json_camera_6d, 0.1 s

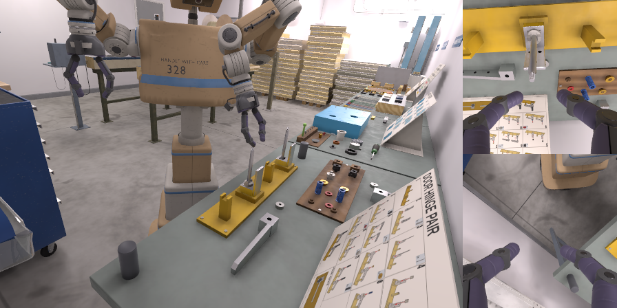R -390 -173 692, -8 90 42, 99 4 9, 50, tips 0 -33 146, 0 33 147. L 82 -45 766, 28 95 16, 58 -30 76, 41, tips 0 29 146, 0 -28 146. Base. Camera 1311, 8 -90 -42
{"right": {"position": [-0.390, -0.173, 0.692], "rotation": [-0.066, -0.427, 0.902, 0.995, 0.041, 0.093], "gripper": 0.050, "thumb": [0.000, -0.033, 0.146], "index": [0.000, 0.033, 0.147]}, "left": {"position": [0.082, -0.045, 0.766], "rotation": [-0.767, 0.121, 0.631, 0.577, -0.302, 0.759], "gripper": 0.041, "thumb": [0.000, 0.029, 0.146], "index": [0.000, -0.028, 0.146]}, "base": [0.000, 0.000, 0.000]}

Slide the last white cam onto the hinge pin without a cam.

{"right": {"position": [-0.390, -0.173, 0.691], "rotation": [-0.066, -0.427, 0.902, 0.995, 0.041, 0.093], "gripper": 0.050, "thumb": [0.000, -0.034, 0.146], "index": [0.000, 0.033, 0.147]}, "left": {"position": [0.110, -0.045, 0.763], "rotation": [-0.767, 0.122, 0.631, 0.576, -0.305, 0.759], "gripper": 0.041, "thumb": [0.000, 0.029, 0.146], "index": [0.000, -0.029, 0.146]}, "base": [0.000, 0.000, 0.000]}
